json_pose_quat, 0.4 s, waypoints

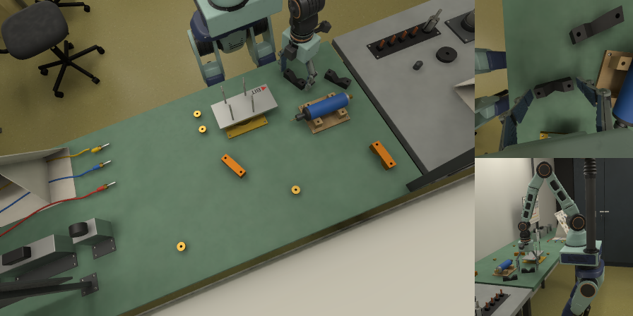R 330 109 28, 0 0 -100, 93 36 0, 104. Base. Camera 832 -214 789, -37 4 -93, 36 93 -11
{"arm": {"position": [0.330, 0.109, 0.028], "rotation": [0.002, -0.565, -0.825, -0.001], "gripper": 0.104}, "base": [0.000, 0.000, 0.000]}

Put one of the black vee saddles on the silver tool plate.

{"arm": {"position": [0.330, 0.109, 0.027], "rotation": [0.001, -0.565, -0.825, -0.002]}}
